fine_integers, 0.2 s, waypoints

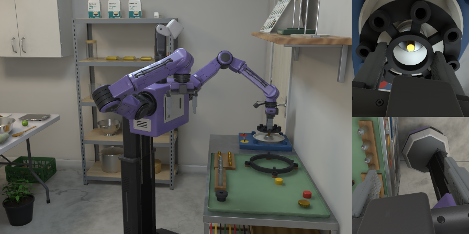R 346 -294 359, 0 0 -100, -81 -59 0, 94. L 489 505 110, 0 0 -100, 39 -92 0, 66. Base. Camera 1060 -1536 705, -50 83 -25, 86 51 0
34634,-29427,35875,28007,-14212,-2,9400,48873,50511,11015,30780,6260,-2,6572,0,0,0

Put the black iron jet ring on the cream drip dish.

34542,-29603,35791,28081,-14119,65,9400,48873,50511,10515,30787,6256,20,5531,0,0,-10
